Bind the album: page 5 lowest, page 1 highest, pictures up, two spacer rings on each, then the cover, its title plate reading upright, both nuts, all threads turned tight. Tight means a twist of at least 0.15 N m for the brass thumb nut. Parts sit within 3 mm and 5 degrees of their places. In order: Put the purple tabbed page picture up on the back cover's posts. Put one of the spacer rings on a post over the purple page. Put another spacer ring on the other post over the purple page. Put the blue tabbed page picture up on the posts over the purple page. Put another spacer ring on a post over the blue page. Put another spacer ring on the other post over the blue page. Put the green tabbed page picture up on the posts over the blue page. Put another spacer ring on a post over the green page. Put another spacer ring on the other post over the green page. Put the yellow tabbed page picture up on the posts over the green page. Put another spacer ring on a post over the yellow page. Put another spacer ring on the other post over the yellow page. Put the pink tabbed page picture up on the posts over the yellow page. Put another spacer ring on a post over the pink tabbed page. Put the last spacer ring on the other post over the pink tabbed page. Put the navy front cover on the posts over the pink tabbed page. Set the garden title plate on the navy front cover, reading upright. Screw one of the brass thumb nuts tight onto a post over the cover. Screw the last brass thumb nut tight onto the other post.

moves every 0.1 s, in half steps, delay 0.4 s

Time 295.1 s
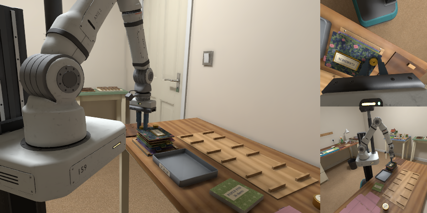C512 R482574469500600500418500558023e462433433

R498498500502612500500
R498500500500610500500
R498500500500610502500
R498498500502612500500
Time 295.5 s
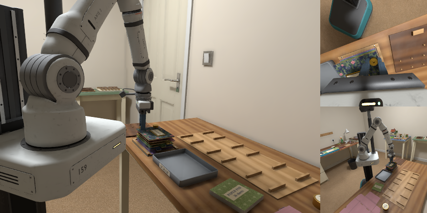C512 R482574469500600500487500599023e462433433

R498498500502612500500
R500498502500610500500
R500498502500610500500
R500498500502612500500
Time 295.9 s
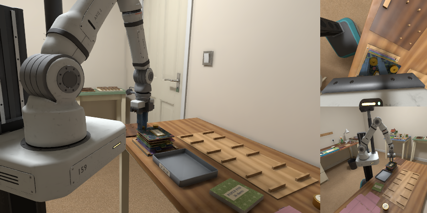C512 R482575469500600500564500576023e462433433

R500498500502586500500
R500498500500542500500
hold
hold
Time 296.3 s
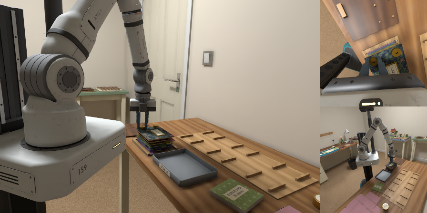C512 R482575469500600500600500504023e462433433

hold
hold
hold
hold
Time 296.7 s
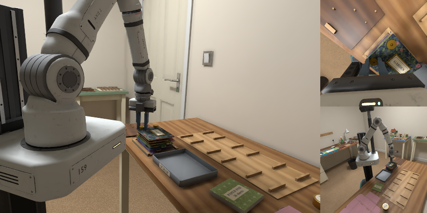C512 R482575469500600500597500475023e462433433

hold
R500498500500500500510
R500498500500500500508
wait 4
R500498500500478500500
R500498500500436500500
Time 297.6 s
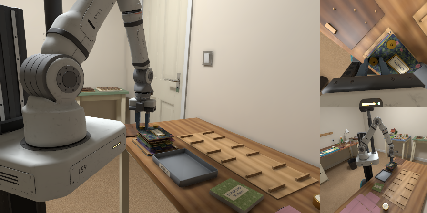C512 R482574469500600500597500475031e462433433

R500500500500406500500
R500500500500398500500
R500500500500396500500
R500500500500396500500
R500500500500396500500
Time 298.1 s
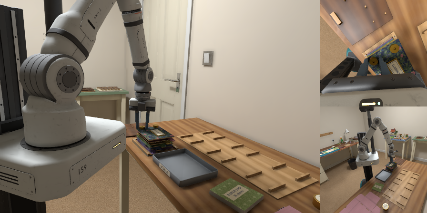C512 R482574469500600500600500506031e462433433

R500500500500396500500
R500500500500396500500
R500500500500396500500
R500500500500396500500
